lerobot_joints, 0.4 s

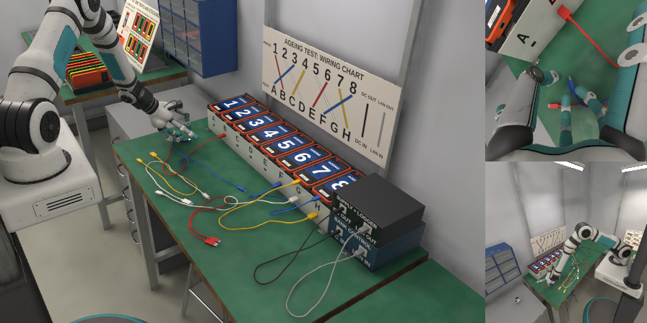R joints -48 53 100 -85 34 -44, 566 362 48, 63 -12 -77, -75 14 -64, 33, tips 0 -24 147, 113 -37 129, 14 20 146, -15 19 147, -113 -37 129. Torso joints 737. Base. Camera 38 -933 861, 42 71 -57, 85 -52 -1
{"j1.pos": -48.4, "j2.pos": 52.9, "j3.pos": 100.4, "j4.pos": -84.9, "j5.pos": 33.6, "j6.pos": -44.0, "grip.pos": 21, "thumb_x.pos": 0.0, "thumb_y.pos": -24.4, "thumb_z.pos": 146.7, "index_x.pos": 113.0, "index_y.pos": -36.7, "index_z.pos": 128.9, "middle_x.pos": 14.2, "middle_y.pos": 20.4, "middle_z.pos": 146.4, "ring_x.pos": -14.6, "ring_y.pos": 19.4, "ring_z.pos": 146.6, "little_x.pos": -112.9, "little_y.pos": -36.9, "little_z.pos": 128.8, "t1.pos": 737.3, "forward.pos": 0.0, "left.pos": 0.0, "turn_left.pos": 0.0}

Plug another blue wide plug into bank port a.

{"j1.pos": -49.5, "j2.pos": 52.6, "j3.pos": 100.8, "j4.pos": -81.7, "j5.pos": 35.3, "j6.pos": -43.7, "grip.pos": 21, "thumb_x.pos": 0.0, "thumb_y.pos": -25.0, "thumb_z.pos": 147.5, "index_x.pos": 113.1, "index_y.pos": -36.9, "index_z.pos": 128.6, "middle_x.pos": 14.7, "middle_y.pos": 20.8, "middle_z.pos": 146.3, "ring_x.pos": -14.6, "ring_y.pos": 19.2, "ring_z.pos": 146.5, "little_x.pos": -113.0, "little_y.pos": -37.0, "little_z.pos": 128.7, "t1.pos": 737.3, "forward.pos": 0.1, "left.pos": 0.0, "turn_left.pos": 0.0}
